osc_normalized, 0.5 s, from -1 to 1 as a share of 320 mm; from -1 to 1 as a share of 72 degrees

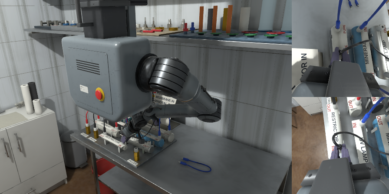R 222 197 941, -1 60 -80, 100 0 0, 12. L 493 181 943, -15 -58 -80, -97 25 0, 12. Base. Camera -518 -661 1615, 69 64 -35, 67 -74 -3

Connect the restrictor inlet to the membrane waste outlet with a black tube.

[0.009, 0.022, 0.057, 0.020, -0.003, -0.001, 0.99, 0.023, -0.005, 0.059, -0.008, -0.008, -0.002, 1.00, 0.000, 0.000, 0.000]
